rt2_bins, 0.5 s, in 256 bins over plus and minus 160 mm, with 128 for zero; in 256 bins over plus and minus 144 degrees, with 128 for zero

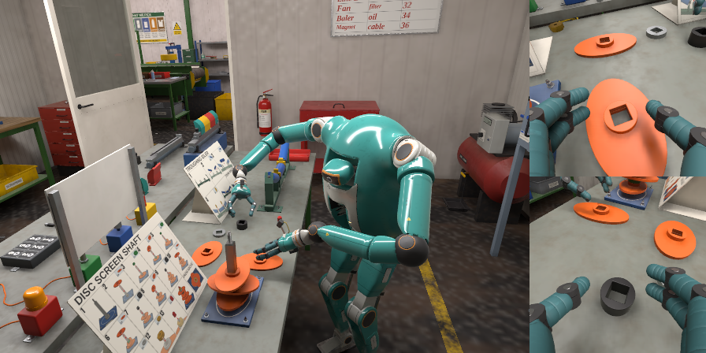R 421 -295 846, 35 80 -49, 94 -32 15, 61, tips 0 -39 146, 12 39 147, -12 39 147. L 469 -5 841, 54 -68 -50, -83 -55 -14, 61, tips 0 39 146, 12 -39 147, -12 -38 147. Base. Camera 956 964 1580, -43 -82 -38, -88 47 -4

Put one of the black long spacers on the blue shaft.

0 134 134 103 128 128 128 133 128 128 128 128 128 128 128 128 128 134 120 104 128 128 128 132 128 128 128 128 128 128 128 128 128 128 128 128
